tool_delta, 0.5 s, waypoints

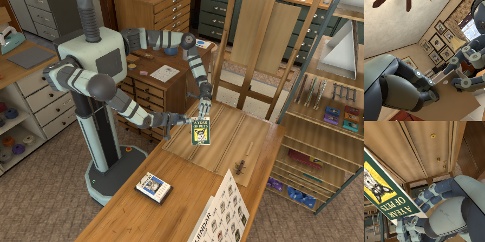R 82 785 791, 100 1 9, -8 70 71, 15, tips 13 26 104, 20 53 106, 5 53 105, -8 33 55. L 124 778 803, -17 62 -76, -8 76 64, 0, tips 13 -32 105, 20 -41 105, 6 -41 106, -9 -37 46. Base. Camera 1048, 3 71 71, 100 -4 0

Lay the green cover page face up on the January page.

R500500500500500500491t500504500i500494500m500495500r500500499 L500500499t501483493i499505498m498510494r500500500 B500500500
